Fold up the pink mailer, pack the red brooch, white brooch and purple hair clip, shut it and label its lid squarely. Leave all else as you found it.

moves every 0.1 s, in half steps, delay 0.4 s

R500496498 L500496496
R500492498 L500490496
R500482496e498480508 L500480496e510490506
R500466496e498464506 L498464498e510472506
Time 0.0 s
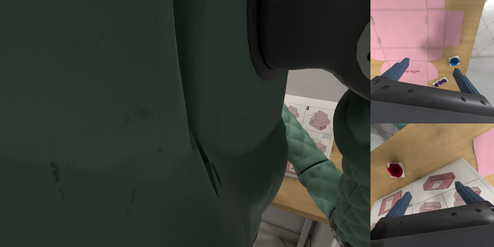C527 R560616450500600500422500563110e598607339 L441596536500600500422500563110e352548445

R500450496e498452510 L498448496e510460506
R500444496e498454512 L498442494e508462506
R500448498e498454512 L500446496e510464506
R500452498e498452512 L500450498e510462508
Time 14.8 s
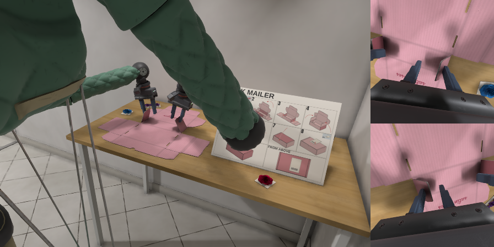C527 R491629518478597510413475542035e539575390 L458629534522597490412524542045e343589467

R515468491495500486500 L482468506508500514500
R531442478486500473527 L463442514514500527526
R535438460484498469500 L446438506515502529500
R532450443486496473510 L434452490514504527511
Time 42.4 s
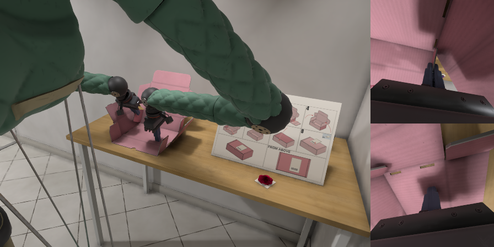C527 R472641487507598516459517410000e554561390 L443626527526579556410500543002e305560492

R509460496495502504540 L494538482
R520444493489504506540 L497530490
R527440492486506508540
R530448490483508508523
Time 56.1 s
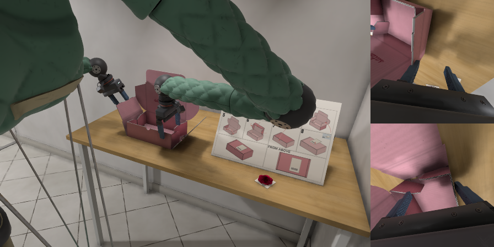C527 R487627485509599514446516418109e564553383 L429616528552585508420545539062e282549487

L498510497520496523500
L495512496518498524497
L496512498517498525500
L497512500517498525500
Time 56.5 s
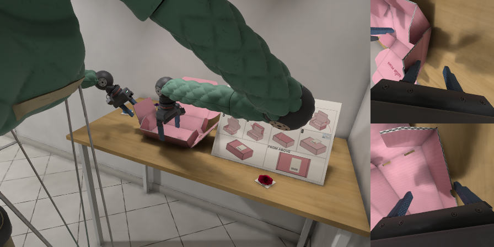C527 R487630484506599511446513417104e563554383 L445623520563577509426556537056e290561482

L500514500519498525500
L498518501521498527500e543512513
L499518498519498528500
L496516501518500527500
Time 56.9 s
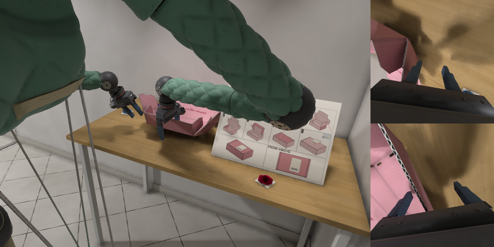C527 R486629484506599511446512417104e563554383 L444626519550584521418538542050e294564481

L494516499521500527500
L494516499521500527497
L496516498519498528500
L497516500517498525492
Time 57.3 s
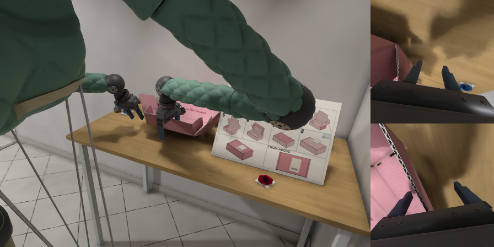C527 R486629484505599511446512417104e563554383 L444629520533588533412517544050e302567483

L496516501511500511500
R499496498 L491518502504500499488
R498486497 L485516504500500493500
R496478495 L488510504500500493489
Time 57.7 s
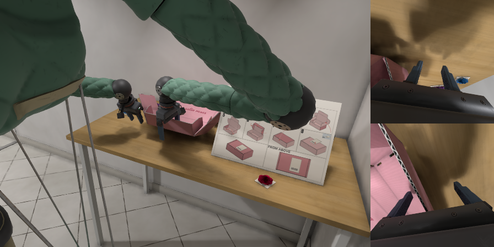C527 R486629484505599511446512417104e563554383 L443633520516588545411493545047e310570484

R496482495 L488504504
R498492497 L490502503
Le502494509
hold
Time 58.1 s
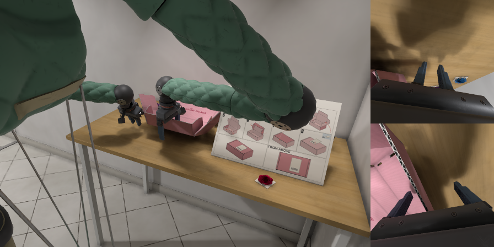C527 R486629484505599511446512417104e564554383 L442637521513586549411488544027e310571483

hold
L499498498500500500484
hold
hold
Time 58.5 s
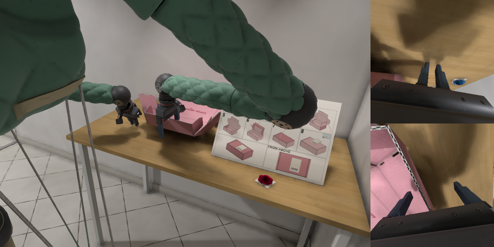C527 R486626484505599511446512417104e564553383 L440638522514586549411489544016e308570483

hold
L499500498
L499506498
L499512498
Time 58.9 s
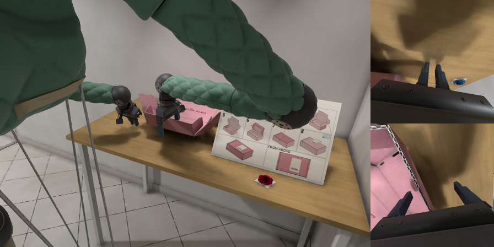C527 R486626484505599511446512417104e564553383 L440638522514586549411489544007e308570483

L500514497
L500514497500500500513
L499510498
L500512497
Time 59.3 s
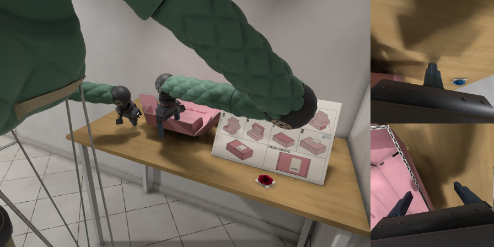C527 R486626484505599511446512417104e564553383 L440639522514586549411489544000e308570483

hold
hold
hold
hold
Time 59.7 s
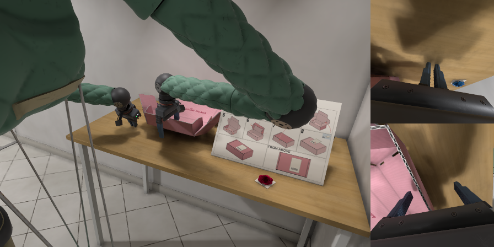C527 R485626484506599511446512417104e564553383 L439640522514586550411489544011e308570482

hold
hold
hold
R503496498
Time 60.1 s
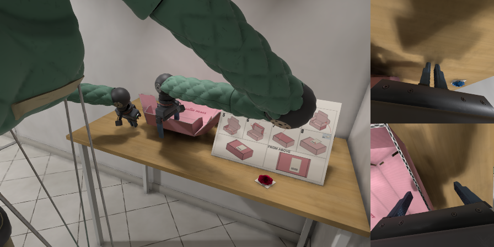C527 R486627484506599511446512417104e564553383 L439640522514586550411489544010e308571482

hold
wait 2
L506500495
L506488495497502500490
L506486495
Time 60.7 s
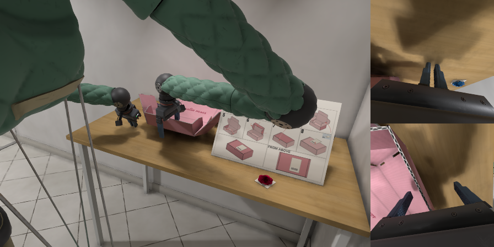C527 R486626484506599511446512417104e564553383 L439640522514586550411489544010e308571482

hold
hold
L498498497
L499506498
L499514498
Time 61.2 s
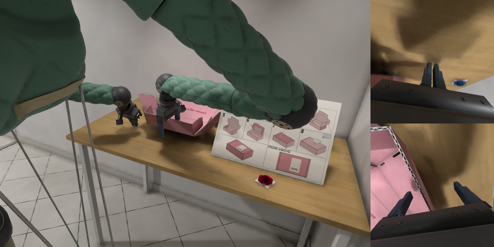C527 R486626484505599511446512417104e564553383 L440639522514586549411489544000e309570483

L499518498
L499518498500500500513
L499518498
L499520498
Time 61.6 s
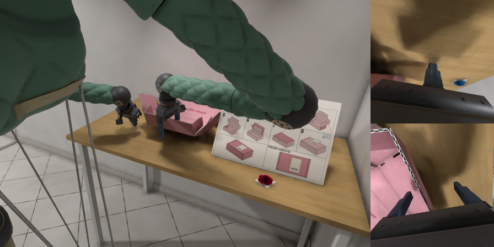C527 R486626483505599511446512417104e564553383 L440639522514586549411490544000e308571482

hold
hold
hold
hold
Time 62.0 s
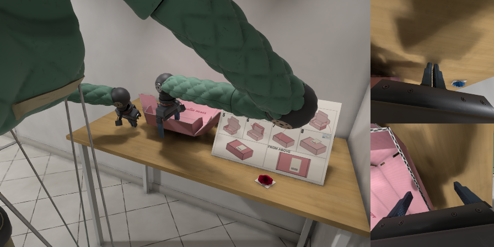C527 R486626483506599511446512417104e564553383 L439640522514586550411489544010e308571482

hold
hold
R512486499510494493475 L500484490497500500509e500492510
R522476499519488488460 L488446484494500499515e482480516
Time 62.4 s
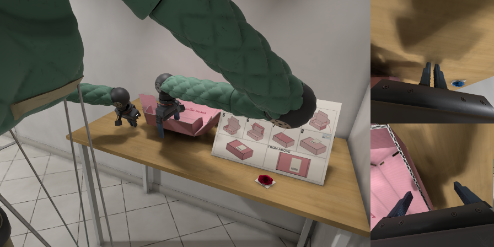C527 R486626484506599511446512417104e564553383 L439640522514586550411489544009e308571482

R526470498523484485460 L469414486493500498500e462466519
R522470496523486485460 L452410484490498497513e449458516
R512478496517490489460 L443412488489498499500
R503490498506496495460 L445414494486498498505
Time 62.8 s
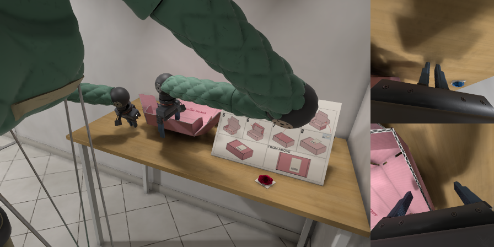C527 R488625484508599515448517416103e565553383 L439638521514586549411490544013e308570482

R498498501500500500461 L448418502484498499500
L452422509483498501507
L453422511482498503500
L455422514482500503509e468446527
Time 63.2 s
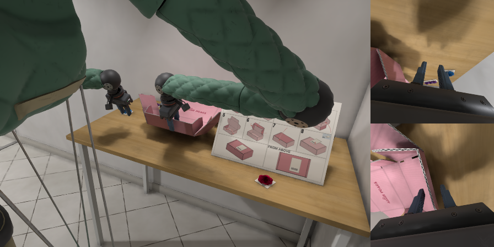C527 R491621483514595529458532415028e569549377 L429620519515589543410494544034e297562485

L464422528481500505500
L475428539482500506500
L488452530489500506500
L494478512495500504500
